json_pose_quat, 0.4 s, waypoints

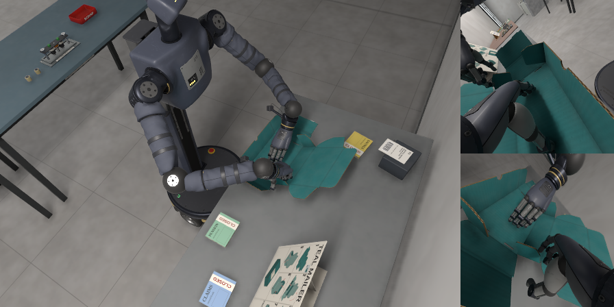R 573 -144 78, 15 -11 -98, 12 99 -9, 41, tips 14 8 118, 15 85 118, 6 44 74, -10 40 66, -22 39 60. L 484 24 12, 1 -2 -100, 4 100 -2, 96, tips 15 17 120, 21 -111 122, 5 -112 122, -12 -111 119, -28 -109 99. Base. Camera 837 -761 1255, -36 45 -82, 86 51 -10
{"right": {"position": [0.573, -0.144, 0.078], "rotation": [0.077, 0.055, 0.994, -0.049], "gripper": 0.041, "thumb": [0.014, 0.008, 0.118], "index": [0.015, 0.085, 0.118], "middle": [0.006, 0.044, 0.074], "ring": [-0.010, 0.040, 0.066], "little": [-0.022, 0.039, 0.060]}, "left": {"position": [0.484, 0.024, 0.012], "rotation": [0.003, 0.020, 1.000, -0.009], "gripper": 0.096, "thumb": [0.015, 0.017, 0.120], "index": [0.021, -0.111, 0.122], "middle": [0.005, -0.112, 0.122], "ring": [-0.012, -0.111, 0.119], "little": [-0.028, -0.109, 0.099]}, "base": [0.000, 0.000, 0.000]}

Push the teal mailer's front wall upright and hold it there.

{"right": {"position": [0.577, -0.144, 0.070], "rotation": [0.076, 0.055, 0.994, -0.049], "thumb": [0.015, 0.008, 0.117], "middle": [0.006, 0.044, 0.075], "ring": [-0.010, 0.040, 0.065], "little": [-0.021, 0.039, 0.059]}, "left": {"position": [0.483, 0.025, 0.002], "rotation": [-0.001, 0.019, 1.000, 0.000], "thumb": [0.016, 0.017, 0.120], "index": [0.021, -0.111, 0.121], "middle": [0.003, -0.111, 0.124]}}
